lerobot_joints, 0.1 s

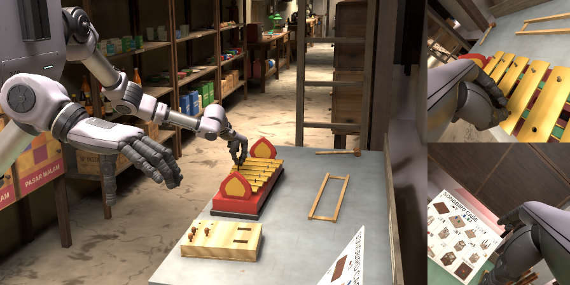R joints 11 27 132 23 -80 11, 522 -326 439, 36 1 -93, 92 14 36, 96, tips 15 -12 123, 26 105 124, 5 106 125, -16 106 122, -40 102 103. L joints 2 43 58 12 -43 59, 385 731 123, 1 3 -100, -48 -87 -3, 5, tips 15 -35 124, 21 -53 125, 5 -57 125, -12 -43 56, -28 -40 51. Torso joints 638. Base. Camera 866 -980 728, -31 91 -29, 95 31 -3
{"right_j1.pos": 10.8, "right_j2.pos": 27.3, "right_j3.pos": 131.7, "right_j4.pos": 23.4, "right_j5.pos": -80.3, "right_j6.pos": 11.1, "right_grip.pos": 100, "right_thumb_x.pos": 15.0, "right_thumb_y.pos": -12.1, "right_thumb_z.pos": 123.1, "right_index_x.pos": 25.9, "right_index_y.pos": 105.4, "right_index_z.pos": 124.4, "right_middle_x.pos": 5.0, "right_middle_y.pos": 106.3, "right_middle_z.pos": 125.3, "right_ring_x.pos": -16.1, "right_ring_y.pos": 106.2, "right_ring_z.pos": 121.7, "right_little_x.pos": -39.7, "right_little_y.pos": 102.0, "right_little_z.pos": 103.2, "left_j1.pos": 1.8, "left_j2.pos": 43.4, "left_j3.pos": 58.0, "left_j4.pos": 12.1, "left_j5.pos": -42.8, "left_j6.pos": 58.6, "left_grip.pos": 5, "left_thumb_x.pos": 14.7, "left_thumb_y.pos": -35.4, "left_thumb_z.pos": 123.5, "left_index_x.pos": 21.0, "left_index_y.pos": -53.3, "left_index_z.pos": 124.9, "left_middle_x.pos": 5.0, "left_middle_y.pos": -57.1, "left_middle_z.pos": 125.2, "left_ring_x.pos": -11.8, "left_ring_y.pos": -43.4, "left_ring_z.pos": 55.9, "left_little_x.pos": -27.8, "left_little_y.pos": -40.4, "left_little_z.pos": 50.8, "t1.pos": 637.5, "forward.pos": 0.0, "left.pos": 0.0, "turn_left.pos": 0.0}

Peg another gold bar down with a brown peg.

{"right_j1.pos": 10.8, "right_j2.pos": 27.3, "right_j3.pos": 131.7, "right_j4.pos": 23.4, "right_j5.pos": -80.3, "right_j6.pos": 11.1, "right_grip.pos": 100, "right_thumb_x.pos": 15.0, "right_thumb_y.pos": -12.0, "right_thumb_z.pos": 123.1, "right_index_x.pos": 25.9, "right_index_y.pos": 105.4, "right_index_z.pos": 124.4, "right_middle_x.pos": 5.0, "right_middle_y.pos": 106.3, "right_middle_z.pos": 125.3, "right_ring_x.pos": -16.1, "right_ring_y.pos": 106.2, "right_ring_z.pos": 121.8, "right_little_x.pos": -39.7, "right_little_y.pos": 102.0, "right_little_z.pos": 103.2, "left_j1.pos": 2.5, "left_j2.pos": 42.8, "left_j3.pos": 56.6, "left_j4.pos": 11.6, "left_j5.pos": -41.9, "left_j6.pos": 58.3, "left_grip.pos": 0, "left_thumb_x.pos": 15.7, "left_thumb_y.pos": -46.7, "left_thumb_z.pos": 119.7, "left_index_x.pos": 20.9, "left_index_y.pos": -49.7, "left_index_z.pos": 123.6, "left_middle_x.pos": 5.0, "left_middle_y.pos": -49.1, "left_middle_z.pos": 122.0, "left_ring_x.pos": -11.7, "left_ring_y.pos": -43.4, "left_ring_z.pos": 55.9, "left_little_x.pos": -27.4, "left_little_y.pos": -39.8, "left_little_z.pos": 50.7, "t1.pos": 637.5, "forward.pos": 0.2, "left.pos": 0.0, "turn_left.pos": 0.0}
